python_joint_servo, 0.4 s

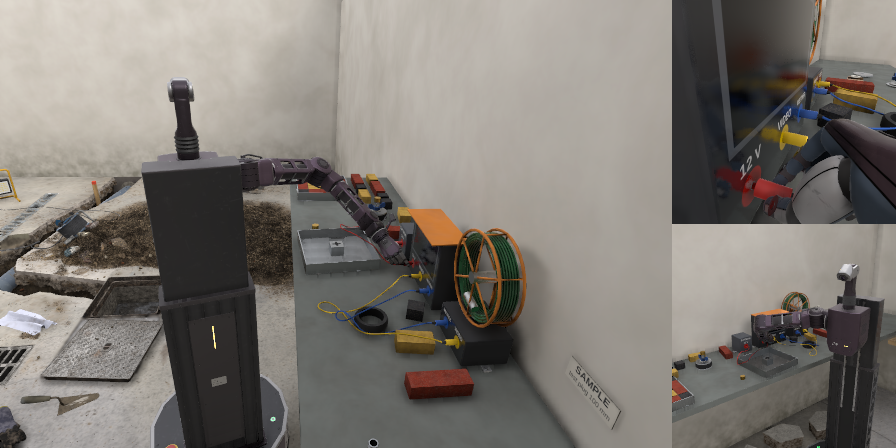R joints 75 63 136 82 -10 8 -24, -133 -670 48, -27 -59 -76, -96 25 14, 2, tips 12 29 104, 13 50 106, 6 37 53, -8 36 47, -18 35 43. Torso joints 694. Base. Camera -1177 49 776, 83 -35 -43, -37 -93 4
arm.servo_j([1.308, 1.103, 2.379, 1.429, -0.180, 0.145, -0.420])
arm.gripper.move(0.002)
arm.move_thumb(0.012, 0.029, 0.104)
arm.move_index(0.013, 0.050, 0.106)
arm.move_middle(0.006, 0.037, 0.053)
arm.move_ring(-0.008, 0.036, 0.047)
arm.move_little(-0.018, 0.035, 0.043)
torso.move(0.694)
base.move(0.000, 0.000, 0.000)

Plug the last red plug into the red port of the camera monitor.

arm.servo_j([1.304, 1.096, 2.380, 1.438, -0.178, 0.125, -0.417])
arm.gripper.move(0.000)
arm.move_thumb(0.013, 0.036, 0.101)
arm.move_index(0.015, 0.041, 0.103)
arm.move_middle(0.006, 0.037, 0.054)
arm.move_ring(-0.009, 0.036, 0.048)
